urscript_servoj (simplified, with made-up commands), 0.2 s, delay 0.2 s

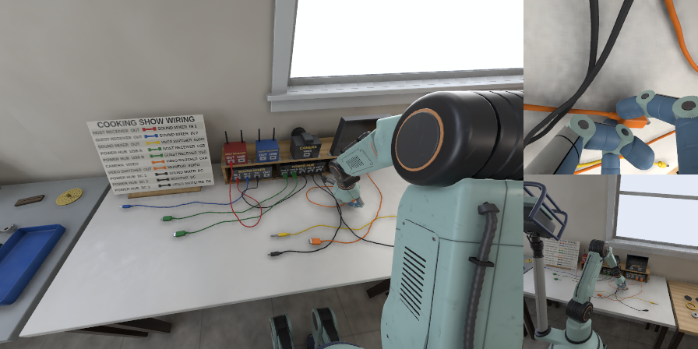R joints 14 21 111 -35 33 98, 435 -208 4, 6 -39 -92, 12 -91 39, 22, tips 0 28 101, 13 8 132, -13 7 133. Torso joints 164. Base. Head -8 45. Camera 61 199 596, 70 -10 -71, -14 -99 0
servoj([0.2480, 0.3699, 1.9304, -0.6150, 0.5804, 1.7020])
rq_move(216)
set_thumb([0.000, 0.028, 0.101])
set_index([0.013, 0.008, 0.132])
set_middle([-0.013, 0.007, 0.133])
set_torso([0.164])
set_base([0.000, 0.000, 0.0000])
set_head([-0.1394, 0.7863])

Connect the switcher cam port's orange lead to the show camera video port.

servoj([0.2475, 0.3700, 1.9308, -0.6169, 0.5804, 1.7033])
rq_move(231)
set_thumb([0.000, 0.028, 0.099])
set_index([0.007, 0.004, 0.133])
set_middle([-0.006, 0.004, 0.133])
set_base([0.000, 0.000, -0.0001])
set_head([-0.1394, 0.7878])
